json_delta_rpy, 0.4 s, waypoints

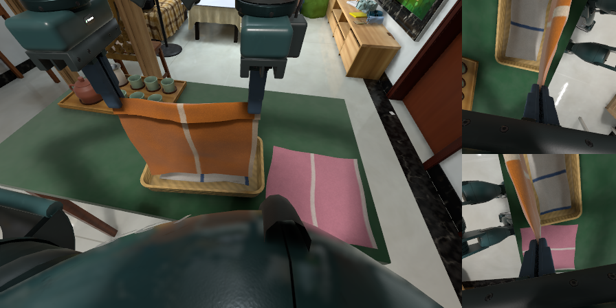R 348 30 273, 0 -1 -100, 99 14 -1, 3. L 314 252 274, -1 0 -100, -99 -14 1, 3. Base. Head 12 52. Camera 103 16 456, 60 13 -79, 21 -98 0

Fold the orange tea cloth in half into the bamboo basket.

{"right": {"position": {"x": -2.8, "y": 3.5, "z": 0.0}, "rotation": {"roll": 0.1, "pitch": 0.0, "yaw": 0.2}, "grip": 0.03}, "left": {"position": {"x": -2.8, "y": 3.5, "z": 0.0}, "rotation": {"roll": 0.2, "pitch": 0.1, "yaw": 0.0}, "grip": 0.04}, "base": {"forward": 0.1, "left": 0.1, "turn_left": 0.0}, "head": {"pan": -0.2, "tilt": -0.1}}
